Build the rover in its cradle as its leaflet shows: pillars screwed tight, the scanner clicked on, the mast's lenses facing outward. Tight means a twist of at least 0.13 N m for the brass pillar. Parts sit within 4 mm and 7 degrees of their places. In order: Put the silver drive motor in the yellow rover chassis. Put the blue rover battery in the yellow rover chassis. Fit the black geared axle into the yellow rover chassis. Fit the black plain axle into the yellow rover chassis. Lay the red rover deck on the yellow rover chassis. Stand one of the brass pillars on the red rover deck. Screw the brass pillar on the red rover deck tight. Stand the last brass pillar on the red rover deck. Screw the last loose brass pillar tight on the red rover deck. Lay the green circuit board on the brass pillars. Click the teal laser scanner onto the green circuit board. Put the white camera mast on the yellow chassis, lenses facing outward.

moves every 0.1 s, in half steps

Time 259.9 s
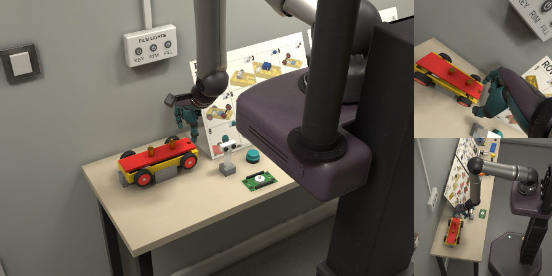C535 R479685524500600501449499586043t515507624i515586625m506544574r490541566l479539559e495545497

R644492463500502502500
R645500460500502502500
R645502460
R645504460500502500500
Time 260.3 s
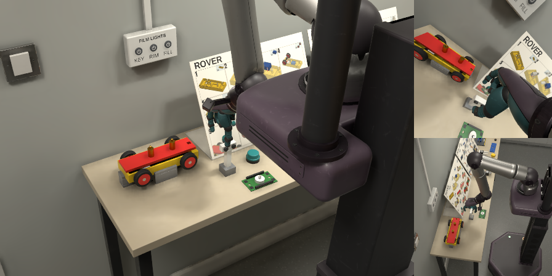C535 R505684517499600501451499587043t515507624i515586625m506544574r490541566l479539559e505547505

R643506461500502500500
R639522461500502500500
R626542466
R593568474500502502500
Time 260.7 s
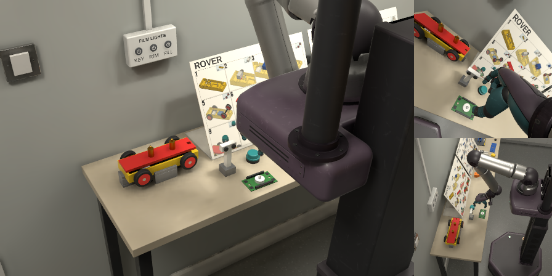C535 R524687512499600501451499587043t515507624i515586625m506544574r490541566l479539559e515557515

R554584484
R523580492
R510564496
R504538497
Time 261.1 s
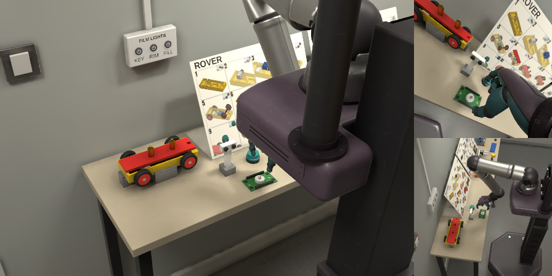C535 R531699510499600501452498588043t515507624i515586625m506544574r490541566l479539559e519573520

hold
hold
hold
hold
R500520500
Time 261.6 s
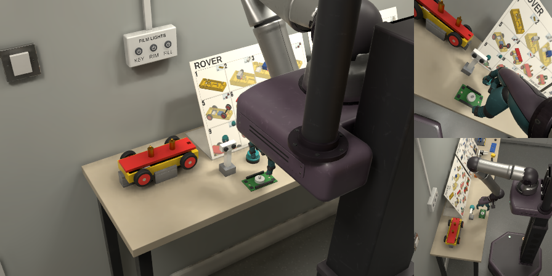C535 R531701510499600501452498588043t515507624i515586625m506544574r490541566l479539559e520575520

R500540500e491540495
R502560498e495558497
R502566498500500498500
R502560498
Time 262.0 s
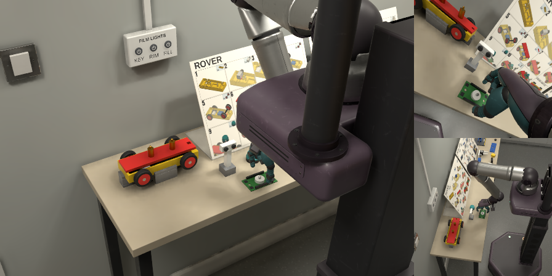C535 R531709510499600501452498588043t515507624i515586625m506544574r490541566l479539559e519583519

R500546498
R500526498
R502512498
hold
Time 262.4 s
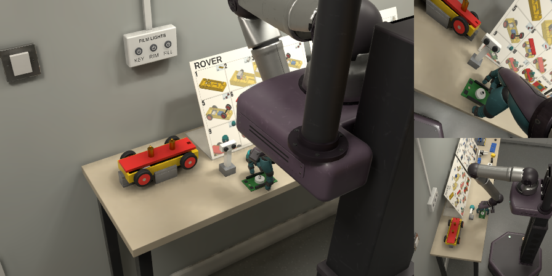C535 R531715510500600501452499588043t515507624i515586625m506544574r490541566l479539559e519588519

hold
Rt500505500i500495500
hold
Ri500495500
Rt500505500i500495500
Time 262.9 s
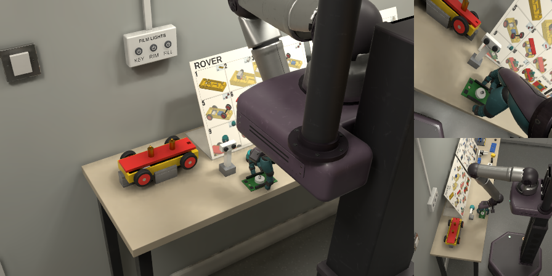C535 R531715509500600501452499588038t515509624i515581625m506544574r490541566l479539559e519588519

Ri500495500
Rt500505500i500495500
Ri500495500
Rt500505500i500495500
Rt500503500i500497500
Rt501508500i501493499m500500498r500500498l500500499
Rt501513499i501488498m500500497r500500497l501500497
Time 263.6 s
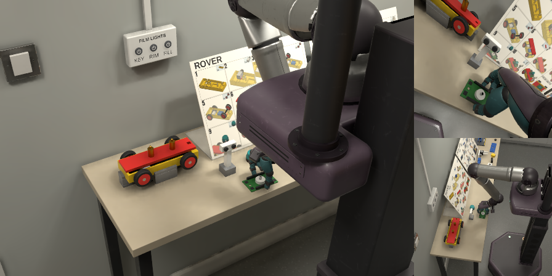C535 R531715510500600501452499588033t515512624i515576626m506544574r490541566l478539559e519588519

Rt501514499i501488498m500500497
Rt501516498i501487498m500500497r500500497
R500492500t501515498m500500497r500500497l501500498
R500476500m500500497l500500498
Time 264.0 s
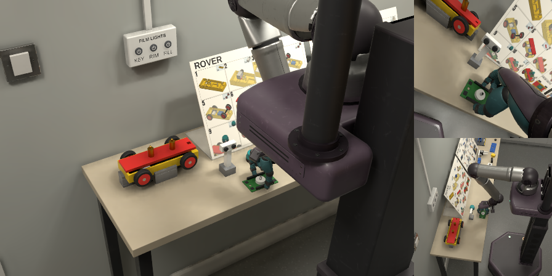C535 R531715509500600501452499588031t515513624i515575625m506544570r490540562l479539556e519588519

R500446500m500500497r500500497l500500498
R502412500i501486497m500500497l500500498
R494386501
R478372504m500500497r500501497l500501498
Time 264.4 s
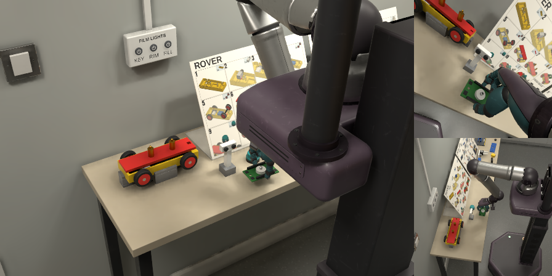C535 R531704510500600501452499588031t515513624i515575625m506544566r490540559l479539554e518577519

R451380509
R417400514
R387430518498498500500m500501498r500501499l500501499
R368458523
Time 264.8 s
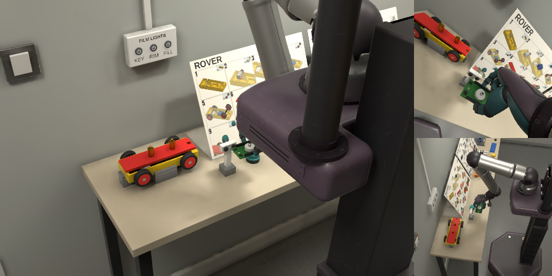C535 R520687512500600501452499588031t515513624i515575625m506544564r490541557l478541552e512555513

R358476525
R354486525500498500500t500514499r499501499l500501499
R354490525
R354490525500496500500
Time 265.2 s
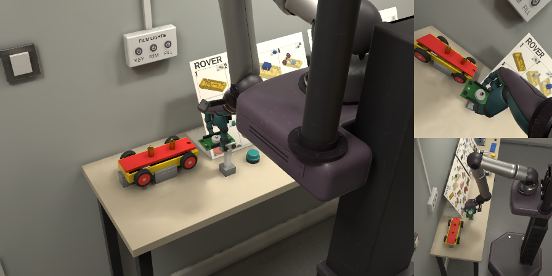C535 R497684517500600501451499587032t515513624i515575625m506545563r490542556l478542551e502546503

R352490526
R354492525
R362496524
R376506522500498500500
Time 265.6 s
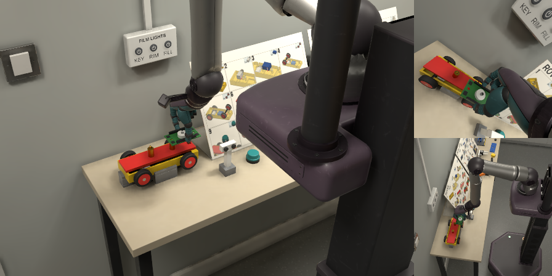C535 R476683521500600500450500586032t515513625i515575625m506545563r490542556l478542551e493544493

R405516516
R443530510
R476530504
hold
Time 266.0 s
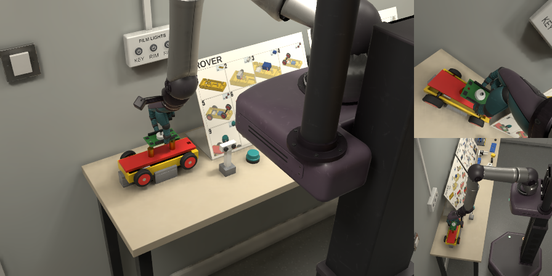C535 R461687524500600500449500586032t515513625i515575625m506545563r490542556l478542551e487549489

R502508500
hold
hold
hold
R502500500500500502500
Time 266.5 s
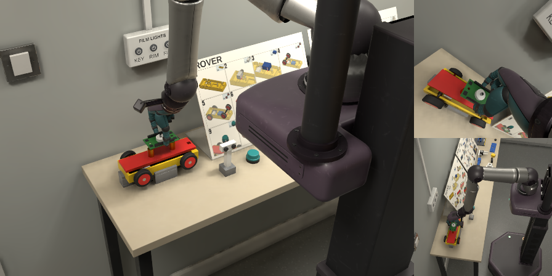C535 R461688524500600500449500586032t515513625i515575625m506545563r490542556l478542551e487550489

R502504500500498502500
R502506500
R502508500500498502500
R502508500
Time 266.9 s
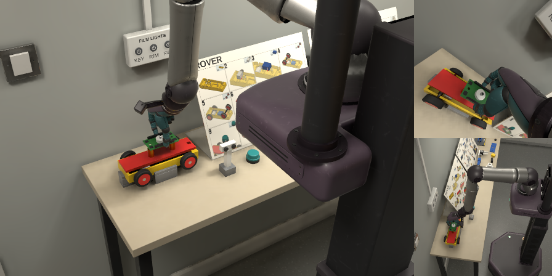C535 R461689524499600501448499586032t515513625i515575625m506545563r490542556l478542551e487551490

R504508499
R504508499
R504508499
R502510500
